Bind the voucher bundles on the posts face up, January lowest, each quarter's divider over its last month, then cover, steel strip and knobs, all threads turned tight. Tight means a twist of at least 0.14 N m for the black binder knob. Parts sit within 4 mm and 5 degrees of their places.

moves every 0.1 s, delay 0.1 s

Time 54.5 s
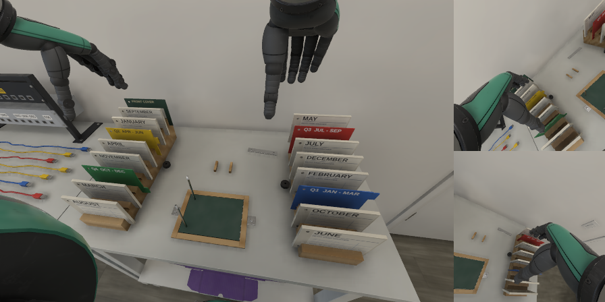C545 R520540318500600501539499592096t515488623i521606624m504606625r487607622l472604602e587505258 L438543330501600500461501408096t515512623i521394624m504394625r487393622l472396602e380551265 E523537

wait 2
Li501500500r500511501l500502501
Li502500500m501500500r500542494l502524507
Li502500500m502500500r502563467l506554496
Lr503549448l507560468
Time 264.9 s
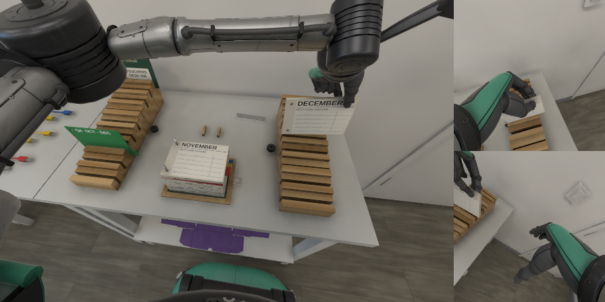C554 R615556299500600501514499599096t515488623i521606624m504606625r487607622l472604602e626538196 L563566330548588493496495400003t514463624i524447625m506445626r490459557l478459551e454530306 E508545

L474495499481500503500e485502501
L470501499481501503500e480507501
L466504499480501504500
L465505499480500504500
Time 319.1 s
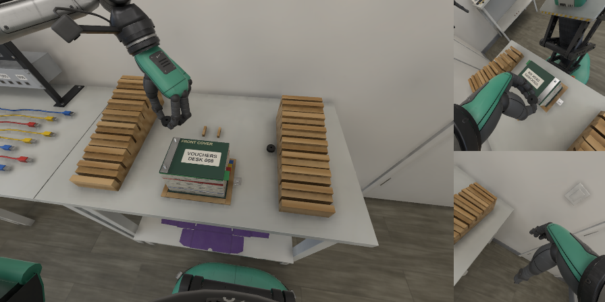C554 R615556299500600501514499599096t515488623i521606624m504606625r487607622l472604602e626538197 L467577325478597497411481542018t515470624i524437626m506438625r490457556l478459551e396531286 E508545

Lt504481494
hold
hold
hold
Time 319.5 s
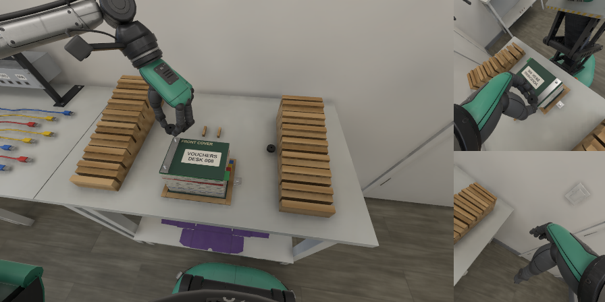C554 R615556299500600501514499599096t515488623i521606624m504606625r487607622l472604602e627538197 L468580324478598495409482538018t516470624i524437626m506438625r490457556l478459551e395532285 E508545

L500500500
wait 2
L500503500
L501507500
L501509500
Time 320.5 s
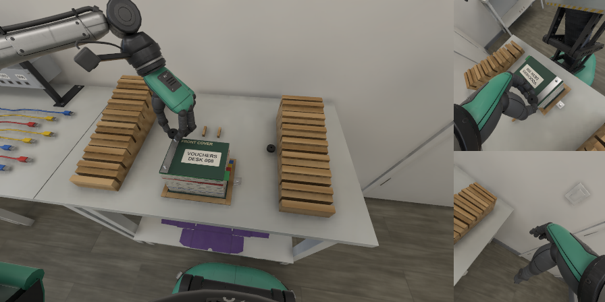C554 R615556299500600501514499599096t515488623i521606624m504606625r487607622l472604602e627538197 L468585325478598495409482538018t516470624i524437626m506438625r490457556l478459551e396534285 E508545

L500501500t501481494
hold
hold
L500501500
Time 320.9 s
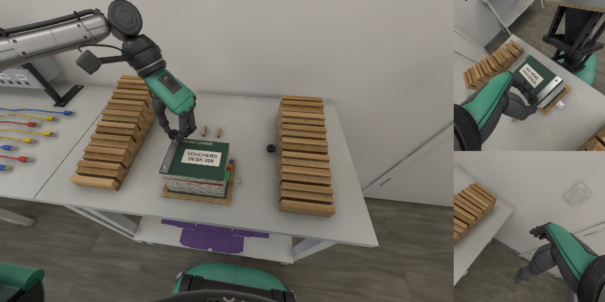C554 R615556299500600501514499599096t515488623i521606624m504606625r487607622l472604602e627538197 L468585325478598495409482538018t515470624i524437625m506438625r490457556l478459551e396534285 E508545

L500503500
L500504500
L500505499
L499505499
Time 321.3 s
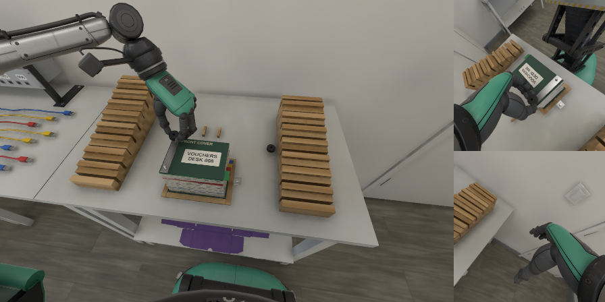C554 R615556299500600501514499599096t515488623i521606624m504606625r487607622l472604602e627538197 L468587325479598495409482538018t515470624i524437625m506438625r490457556l478459551e396535285 E508545

L499505500
L500504500
hold
L500499500
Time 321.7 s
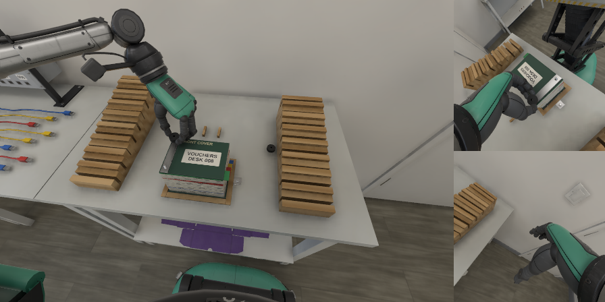C554 R615556299500600501514499599096t515488623i521606624m504606625r487607622l472604602e627538197 L468588325479598495409482538018t515471625i524438625m506439624r490457556l478459551e395535285 E508545

Lt503479493
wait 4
L500500500t502487496i498506498m500504498
Lt500498500i500501500m500501500
Lt500501500i500499500m500499500
Lt500501500i500499500m500499500
Lt500501500i500498500m500498500
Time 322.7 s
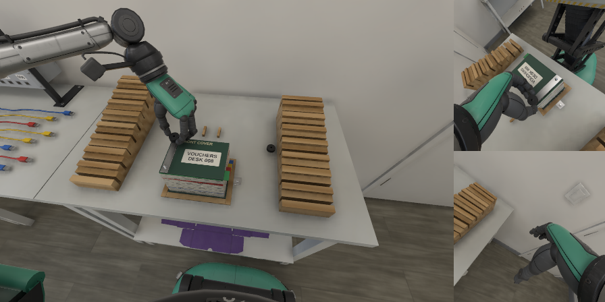C554 R615556299500600501514499599096t515488623i521606624m504606625r487607622l472604602e627538197 L468588325479598495409482538022t514473625i524436625m506437624r490457556l478459551e395535285 E508545

Lt500502500i500498500m500497500
Lt500507499i500492499m500492500r500502502l500501501
Lt501506500i500493500r500501504l500501503
Lt501503500m500495501r500502507l501503504
Li499499501l501501505
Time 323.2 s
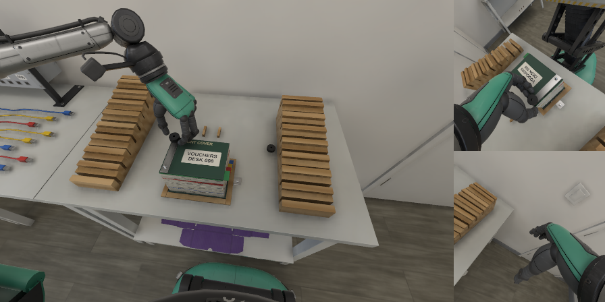C554 R615556299500600501514499599096t515488623i521606624m504606625r487607622l472604602e627538197 L468588325478598495409482538034t515479624i524429625m506430624r490458558l478460552e395535285 E508545

Li499500500r500500504
Lr500500502l500499503
L499500500501500498500r500500502l500500502
L498499499502500491500l500500502
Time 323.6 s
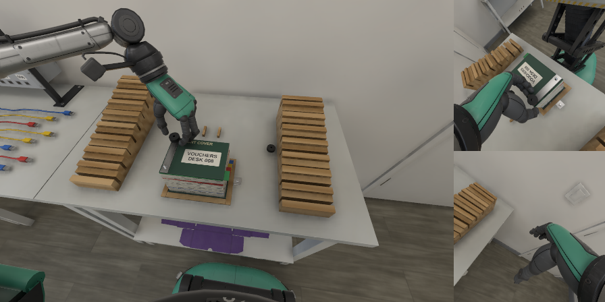C554 R615556299500600501514499599096t515488623i521606624m504606625r487607622l472604602e627538197 L468588325478598495409482538036t515479625i524428625m506428625r490459564l478461557e395535285 E508545

L497499499503500486500r500501502
L496500498503500485500
L497500499503500488500
hold
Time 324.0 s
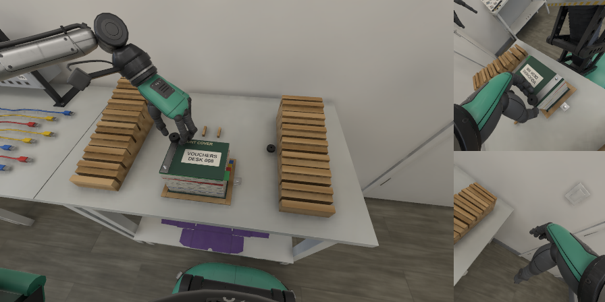C554 R615556299500600501514499599096t515488623i521606624m504606625r487607622l472604602e627538197 L468588325494600499408495538036t515479625i524428625m506428625r490460566l478461559e390537280 E508545

hold
hold
hold
hold
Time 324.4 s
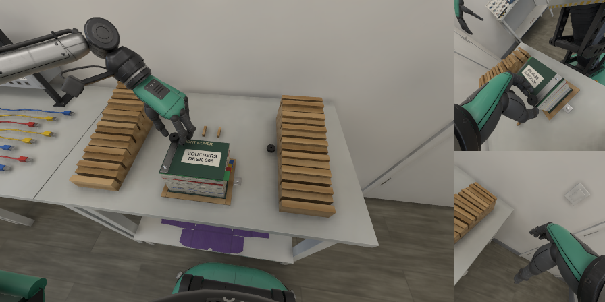C554 R615556299500600501514499599096t515488623i521606624m504606625r487607622l472604602e626538197 L468588325499600501407499538036t515479625i524428625m506428625r490460566l478461559e389538278 E508545

hold
L500499500500496500500
L501500500500479500500
L500500500500461500500
L499500499501451500500
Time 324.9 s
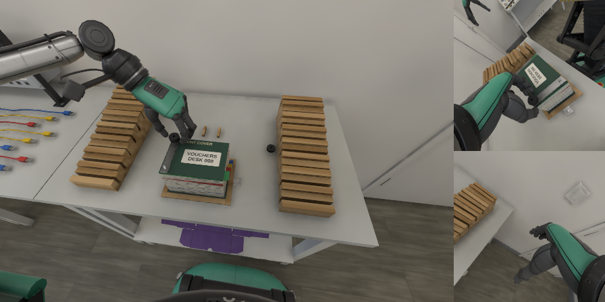C554 R615556299500600501514499599096t515488623i521606624m504606625r487607622l472604602e626538196 L468588325499600500402499519036t515479625i524428625m506428625r490460566l478461559e387538275 E508545

L500499499501449500500
L501499500501450499500
L501499500501452499500
L500500500501453500500
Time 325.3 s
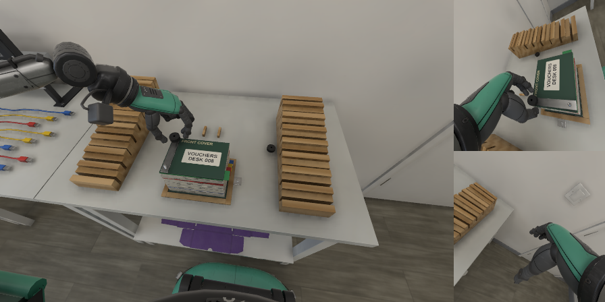C554 R615556299500600501514499599096t515488623i521606624m504606625r487607622l472604602e627538197 L467588325499600500414499450036t515479625i524428625m506428625r490460566l478461559e380537264 E508545

L500500500501453500500e501497503
L500499501501452500500
L500498501501450500500
L500499501500448500500
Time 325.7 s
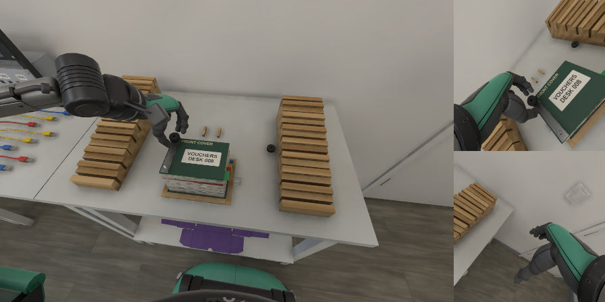C554 R615556299500600501514499599096t515488623i521606624m504606625r487607622l472604602e627538197 L468588325500600500464500407036t515479625i524428625m506428625r490460566l478461559e381536264 E508545

L499499501501447500500e529501544
L499500501501448501500
L499500501500448502500
L499500500499448501500e542494541
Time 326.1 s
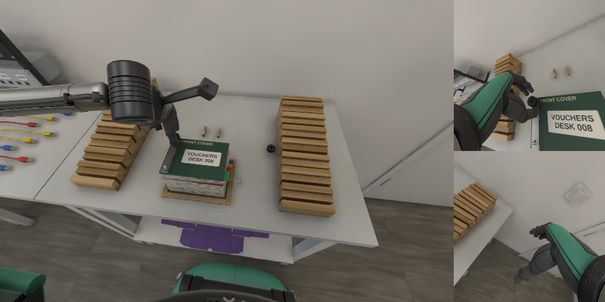C554 R615556299500600501514499599096t515488623i521606624m504606625r487607622l472604602e627538197 L467588325501600501537501407036t515479625i524428625m506428625r490460566l478461559e391537280 E508545

L499500500500448501500e542479535
L499499500500460502500e532475524
L499499500499479502500e519483512
L499499500499493501500
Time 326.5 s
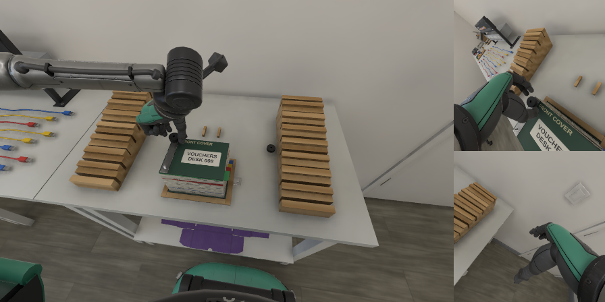C554 R615556299500600501514499599096t515488623i521606624m504606625r487607622l472604602e626538196 L467588325500600501584500446036t515479625i524428625m506428625r490460566l478461559e405531293 E508545

hold
hold
hold
Lt500499500m500501500
L502500498t500498500e502496501
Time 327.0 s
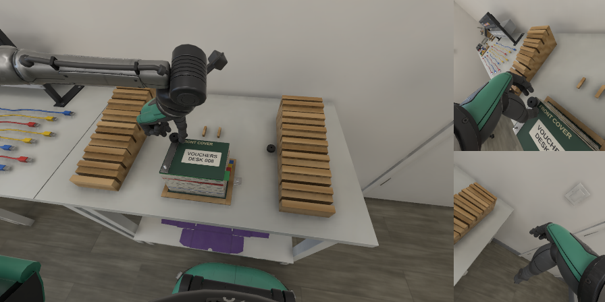C554 R615556299500600501514499599096t515488623i521606624m504606625r487607622l472604602e627538197 L467588325500600501586500448036t515479625i524428625m506428625r490460566l478461559e407530295 E508545

L503500496t500493499i500503500m500503499r500500499e502492501
Lt500497500i500502500m500503500r499500500
Lt500495500i500505500m500505500
Li500505500m500504500
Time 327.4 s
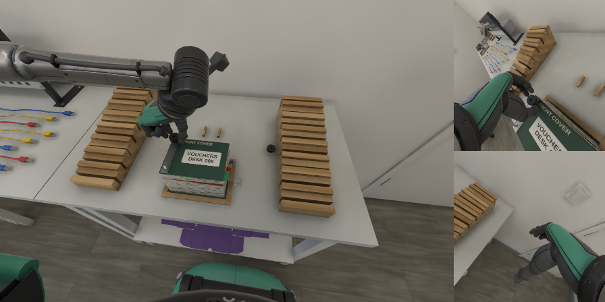C554 R615556299500600501514499599096t515488623i521606624m504606625r487607622l472604602e627538197 L468588324500600500586500448029t515474624i524430625m506431625r490460566l478461559e408528295 E508545

Lt500496500i500505500m500505500
Lt500496500i500505500m500505500
Lt500501500i500505500m500499500
Lt500497499i500501500m500502499
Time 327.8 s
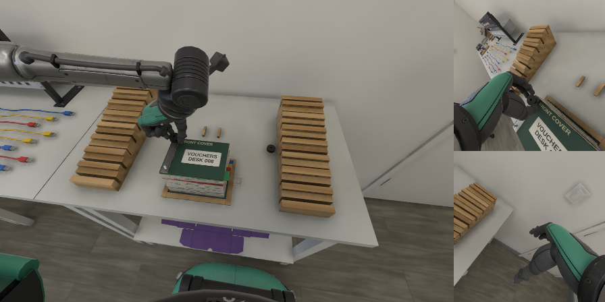C554 R615556299500600501514499599096t515488623i521606624m504606625r487607622l472604602e627538197 L468588324500600500586500448021t515472625i524436626m506435626r490460566l478461559e408528295 E508545

Lt500489497i499504499m500506498r501499498l501500499
Lt501484496i499506498m499508498r501500497l501500497
Lt501486496r500500497
Lt501486496i499507498m500508497r500500497l501500497
L500500500500504500500r500500497
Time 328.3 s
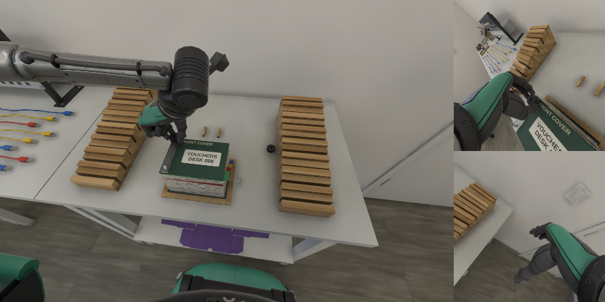C554 R615556299500600501514499599096t515488623i521606624m504606625r487607622l472604602e627538197 L468588324500600500586500448019t516470624i524436626m506436626r490460563l479461557e408528295 E508545

L500500500500522500500r500500497l500500498e488488490
L499500500499541500500
L499500499499551500500t501486496r500500497l500499498
L500500499499554500500t501483495i499508498m499508497l500499498
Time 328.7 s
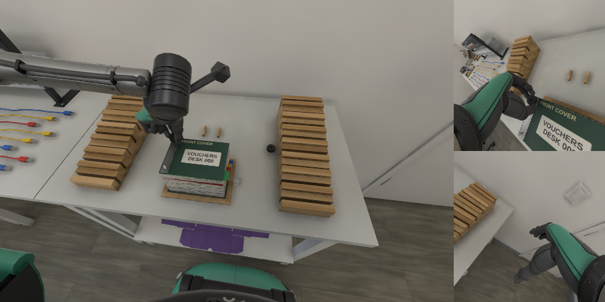C554 R615556299500600501514499599096t515488623i521606624m504606625r487607622l472604602e626538197 L468588324499600500559500420019t516470624i524437625m507436625r490460560l479460554e402525291 E508545

L500501499499554499500t501481494i499509497m499509496r500499498l500499498
L500501499499554499500t501480494m500510496l500499498
L500501499500553499500r499499499
L500501499500552499500i498509497r499499499l500499499
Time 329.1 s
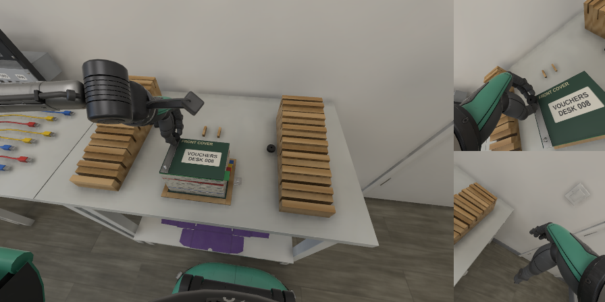C554 R615556299500600501514499599096t515488623i521606624m504606625r487607622l472604602e627538197 L468588324499600500486500401018t515470624i524437625m506437625r490459557l478459551e386529273 E508545

L500501500499550499500t502480493
L500501500499547499500
L500501500499546499500m499510496r500498499e498497498
L500501500499545499500
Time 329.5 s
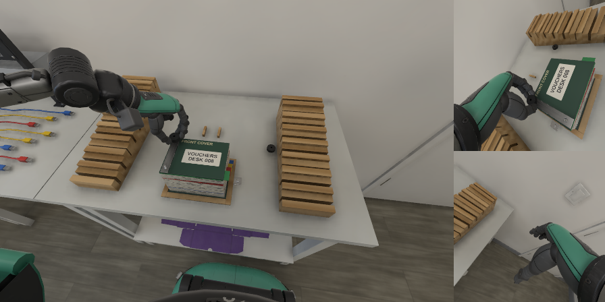C554 R615556299500600501514499599096t515488623i521606624m504606625r487607622l472604602e627538197 L468588324499600500426500433018t515470624i524437625m507437625r490458556l478458551e380533262 E508545

L500501501499546500500
L500501501499549500500
L500501501499553500500
L501501501499555500500
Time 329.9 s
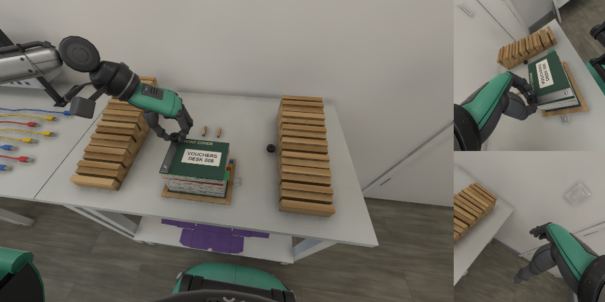C554 R615556299500600501514499599096t515488623i521606624m504606625r487607622l472604602e627538197 L467588324499600501400499495018t516470624i524437625m506437625r490457556l478458551e382531268 E508545

L501501501499555500500e529495539
L501500501498555500500
L501500501498555501500
L501500501499555501500t499481494i499510497m500508497e537500534
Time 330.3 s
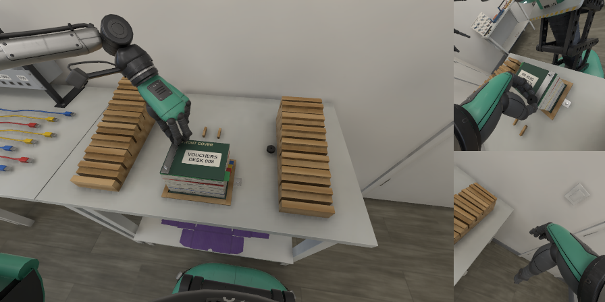C554 R615557299500600501514499599096t515488623i521606624m504606625r487607622l472604602e627538197 L468589325500600501425500567018t517470624i524437625m506437625r490457556l478458551e393530283 E508545

L501500501499554501500e537494529
L501500500499554501500e537491525
L501499500499555501500t499486496i498507498m500506498
L501500500500555501500t500496499i499502499m500502499e529494515
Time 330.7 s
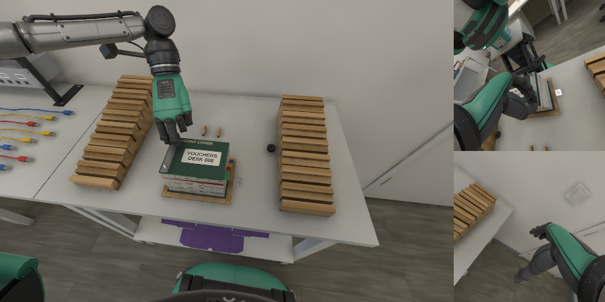C554 R615556299500600501514499599096t515488623i521606624m504606625r487607622l472604602e627538197 L468588324501600500493500600018t516469624i524437625m506437625r490457556l478458551e408528295 E508545

L501500500500555501500t500501500i500499500m500500499e526487511
L501499500500555502500t500501500i500499500m500499500e523483508
L500499500500545502500t500502500i500499500m500499500
L500499501500507502500t500502500i500498500m500498500
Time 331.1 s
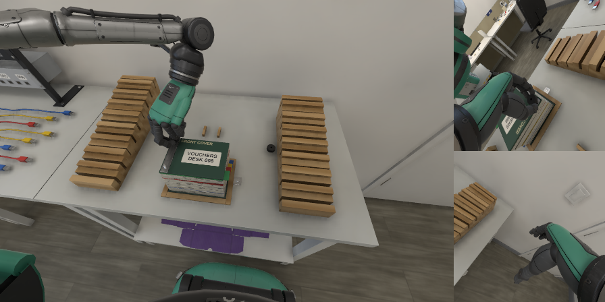C554 R615556299500600501514499599096t515488623i521606624m504606625r487607622l472604602e627538197 L468588324501600501565499576022t517471624i524434626m506435625r490457556l478458551e418523300 E508545

L499500501500469501500t500503500i500498500m500497500
L499501501500449500500
L499500500501446500500r500501501l500500501e479506491
L499499499501446500500t499501500r500502504l500502504
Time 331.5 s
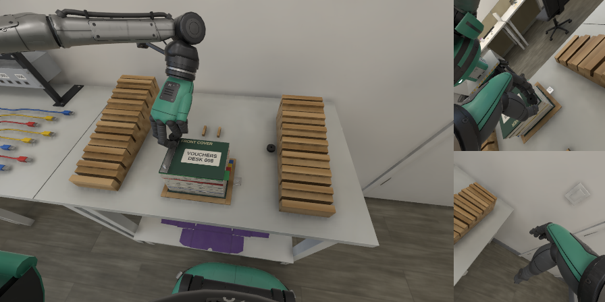C554 R615556299500600501514499599096t515488623i521606624m504606625r487607622l472604602e627538196 L468588324500600500528500596027t517474624i524432626m506432625r490457556l478458551e416525299 E508545

L499499499501446500500r500501503l500501503e469502482
L499500499500446500500t498500500r500501506l501502505
L499500500501446499500l500500503
L499501499501446499500t499500500r500500504l500500503e463501469
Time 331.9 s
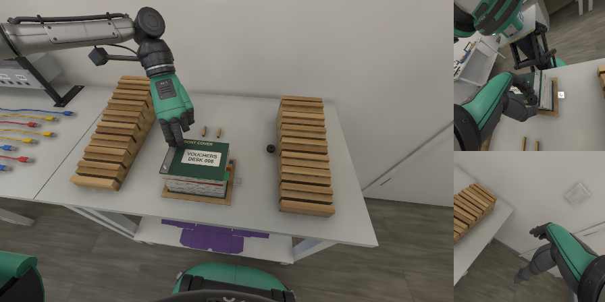C554 R615556299500600501514499599096t515488623i521606624m504606625r487607622l472604602e627538197 L468588325499600500453499588028t515475624i524432626m506432625r490459562l478460556e405527293 E508545

L499500499501446499500r500500502
L500499499501446500500r500500502l501500501
L500500498501446500500l501500501
L500499498501446499500r500501501
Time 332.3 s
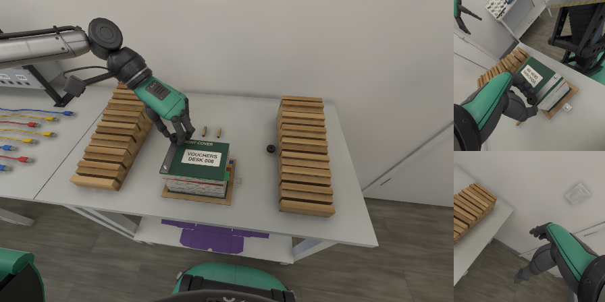C554 R615556299500600501514499599096t515488623i521606624m504606625r487607622l472604602e627538197 L468589325498600500405498530028t515475624i524432626m506432625r490459565l478460558e390528279 E508545

L500499499501446499500r500501501l500501501
L501499499501450499500e484502472
L501499499501453500500
L501499499501455500500l501500501
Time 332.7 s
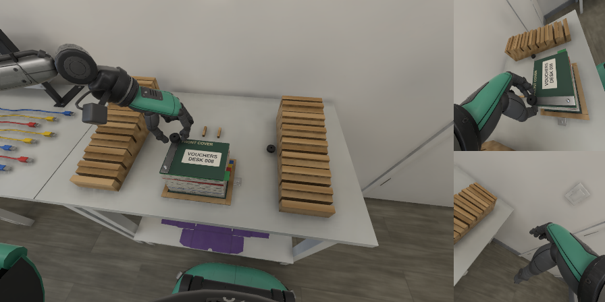C554 R615556299500600501514499599096t515488623i521606624m504606625r487607622l472604602e627538197 L467589325500600500409500458028t515475624i524432626m506432625r490460566l478461559e381530265 E508545

L501500499501455500500
L500500499501453500500
L500499500501450500500e511498520
L500499501501447500500
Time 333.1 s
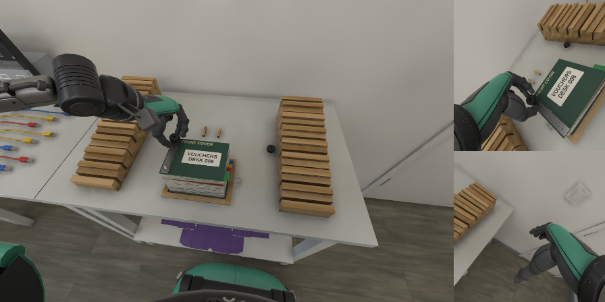C554 R615557299500600501514499599096t515488623i521606624m504606625r487607622l472604602e627538197 L468589324500600500455500411028t515475624i524432626m506432625r490460566l479461560e380531263 E508545

L501500501501445501500
L501499501501445501500t500495500i500505500m500504500e539484551
L500499500500445501500i500506500m500505500
L500499500500445501500t500495500i499506500m500505500
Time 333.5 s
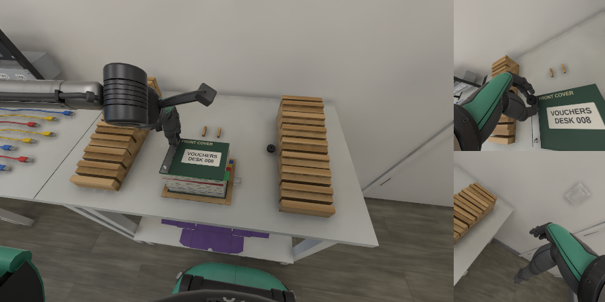C554 R615556299500600501514499599096t515488623i521606624m504606625r487607622l472604602e627538197 L468588324501600501530500405023t515472624i524434626m506434625r490460566l479461560e390527279 E508545

L500500500500446501500t500499500i499502500m501500500e546491537
L500500500500454502500t502492498i499504499m500503499r500500499l500500499e541484527
L500499500500473502500t502485496i499507498m500507497r500500497l500500497
L500499499t503479493i499510497m499510496
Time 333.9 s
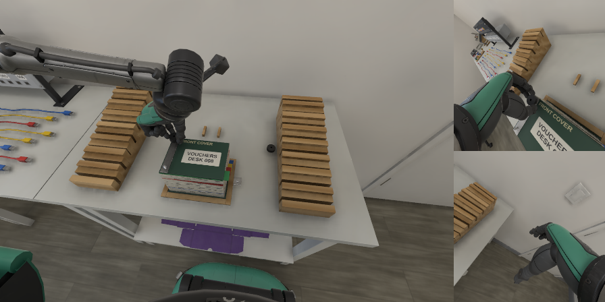C554 R615556299500600501514499599096t515488623i521606624m504606625r487607622l472604602e626538196 L468588324500600501584500445020t514471625i524437626m506436626r490460566l479461559e407522293 E508545

Lr500500497l501500497
Li498511496m500511495r500500497
L499499500499508500500m500510496r500500497l501499498
L499499500499528500500t503480493r500500497l500500498e481494486
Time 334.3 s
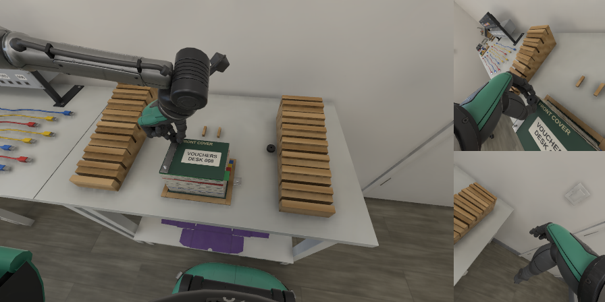C554 R615556299500600501514499599096t515488623i521606624m504606625r487607622l472604602e627538197 L468588324500600501585501447017t515469624i524438626m506437625r490460562l479461556e409521295 E508545

L499499499499545500500
L499500499499553500500i498510497r500499497l500500498
L499500499499554500500
L500500499499554499500e456515454
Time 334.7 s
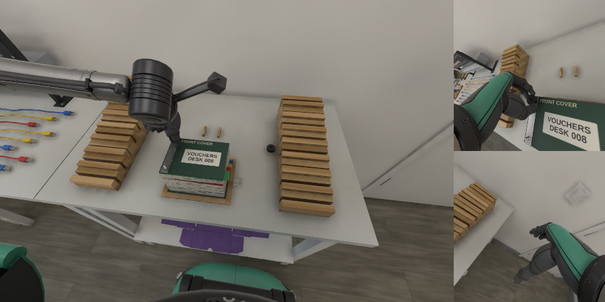C554 R615556299500600501514499599096t515488623i521606624m504606625r487607622l472604602e627538197 L468588324499600500537500407018t516470624i524437626m506437625r490460558l479460553e398521286 E508545

L500500499499554499500t501480493r500499499l500499499
L500500499500553499500
L500500500500552499500
L500500500499549499500t500481493i498512496r499499499l500499499
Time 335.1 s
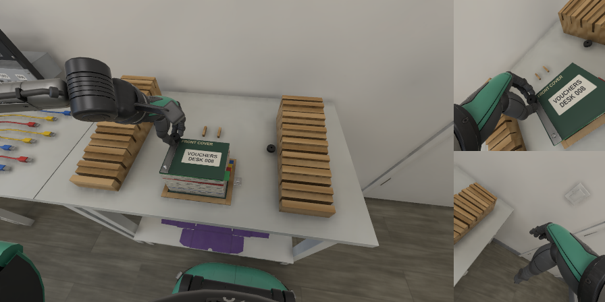C554 R615556299500600501514499599096t515488623i521606624m504606625r487607622l472604602e627538197 L468588324499600500463500407017t516469624i524437626m506437625r490459557l478459552e383528268 E508545

L500500500499547499500
L500501500499545499500e500498502
L500500500500545499500t501480494r500499499
L500500500500547500500
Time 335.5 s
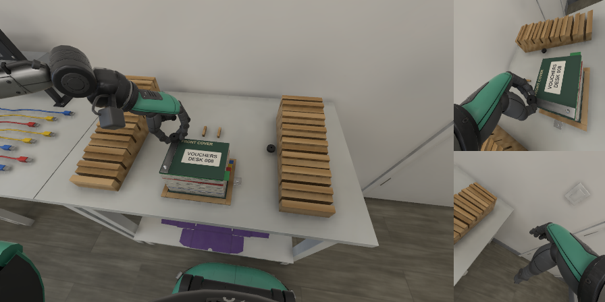C554 R615556299500600501514499599096t515488623i521606624m504606625r487607622l472604602e627538197 L467588324499600500413499450018t515470624i524438625m506437625r490458556l478458551e380530262 E508545

L500501501499551500500
L500500501499554500500
L500500501499555499500
L501500501499555500500
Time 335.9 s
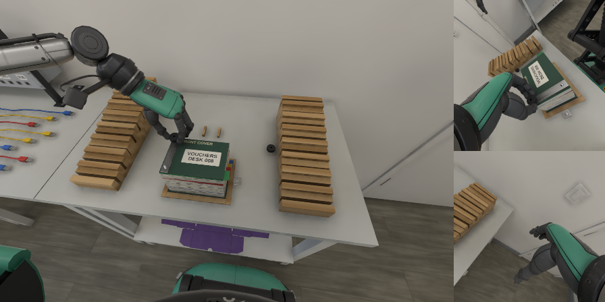C554 R615556299500600501514499599096t515488623i521606624m504606625r487607622l472604602e627538197 L467588324499600500402499520017t515470624i524438625m506437625r490457556l478458551e385529273 E508545

L501500501499554500500
L501500501500554500500e536497535
L501500501500555500500
L501499501500555501500e539490528
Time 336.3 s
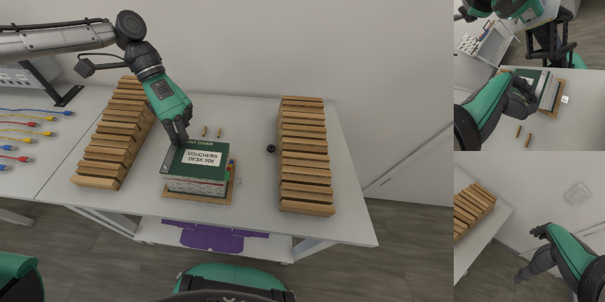C554 R615556299500600501514499599096t515488623i521606624m504606625r487607622l472604602e627538197 L468589324501600501444500583017t516470624i524437625m506438625r490457556l478458551e398529288 E508545

L501499501499555501500
L501499501500555502500t499489497i499506499m500505499e534493519
L501499500500554501500t500499500i500501500m500501500
L500499500500554501500t500501500i500500499m500499500e524490510
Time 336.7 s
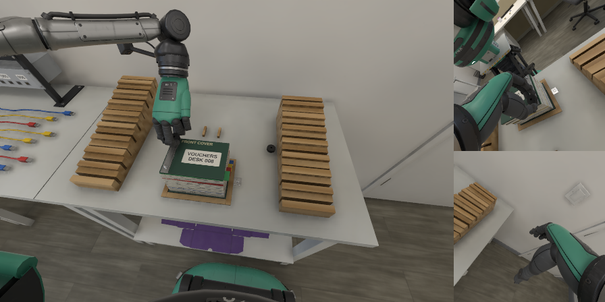C554 R615556299500600501514499599096t515488623i521606624m504606625r487607622l472604602e627538197 L468589324501600500519500598018t516470624i524436626m506437626r490457556l478458551e413526297 E508545

L500500500500555501500t500502500i500499499m500499499e520483506
L500499500501536502500t499502499i500499499m500498499
L499499501501494501500t499503500i499498500m500498500e502495500
L499500501501461500500t499503500i499497500m500496500
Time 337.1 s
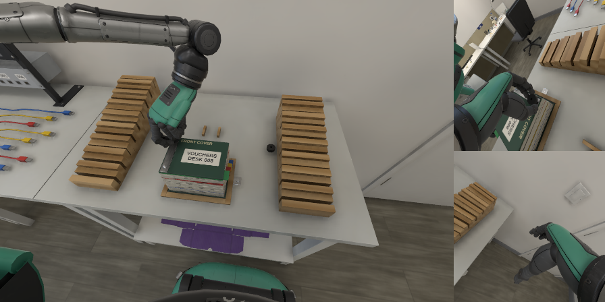C554 R615556299500600501514499599096t515488623i521606624m504606625r487607622l472604602e626538197 L468588324500600500570500572023t517472624i525434625m506435625r490457556l478458551e420521300 E508545

L499500501501448500500m500498500
L498500500500446500500r500500501e478507491
L499500500501445500500r500503503l500500503
L499500499501446500500i500501500r500502506l500501504
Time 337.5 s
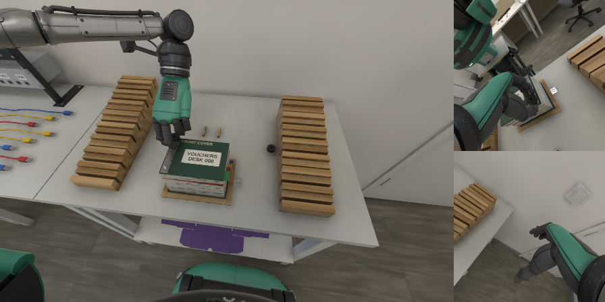C554 R615556299500600501514499599096t515488623i521606624m504606625r487607622l472604602e627538196 L468589324500600500504500600028t516475624i524431625m506432625r490458556l478458551e414523298 E508545

L499500499501446500500t499500500r500501504l501502506
L499500500501446499500r500499505e463505473
L499500499501446499500l500500502
L499500499501446499500r500500503l500500502e464503465
